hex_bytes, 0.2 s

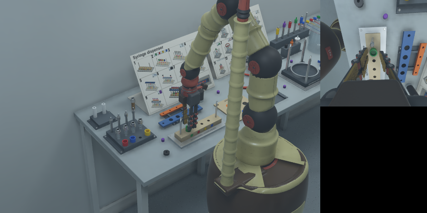R 118 1377 1748, 0 100 0, -59 0 81, 35. Base. Camera 1460, 0 59 81, 100 1 0

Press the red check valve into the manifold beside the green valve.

81B801602800800800BC2800800800
